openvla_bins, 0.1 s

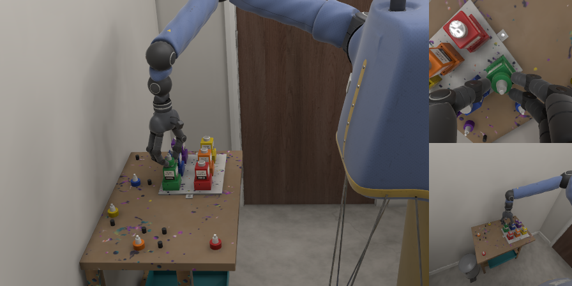R -155 48 1710, 7 89 46, -72 36 -59, 31, tips 0 -27 176, 15 27 177, -15 25 177. Base. Camera 946, -6 -89 -46

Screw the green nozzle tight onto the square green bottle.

127 128 128 126 94 111 51 128 127 128 128 128 128 128 128 128 128 128 128
